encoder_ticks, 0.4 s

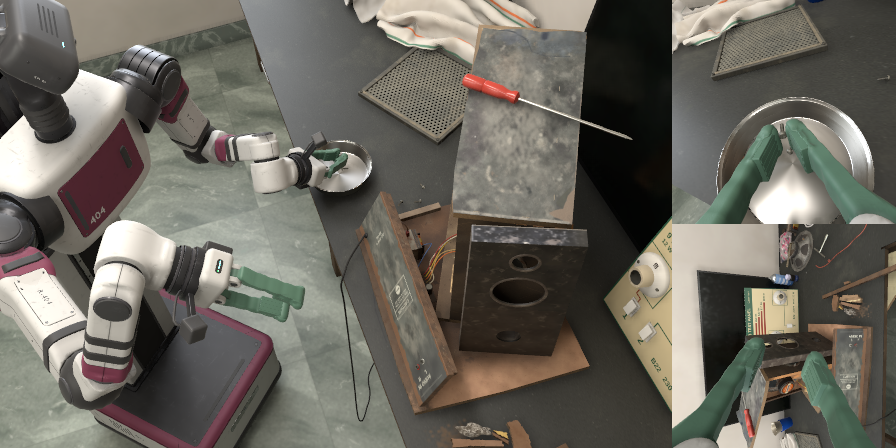R joints 75 38 90 -131 100 -75, 581 -142 480, 80 34 -50, -50 -11 -86, 38. L joints -7 17 135 138 103 57, 338 402 68, 26 83 -50, 96 -29 1, 6. Torso joints 697. Camera 933 -522 1349, -33 48 -81, 88 46 -8
2907,2480,3070,560,3180,1193,38,1963,2236,3581,3617,3221,2699,6,697

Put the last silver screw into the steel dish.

2906,2481,3070,560,3180,1192,38,1956,2333,3558,3771,3271,2791,0,697
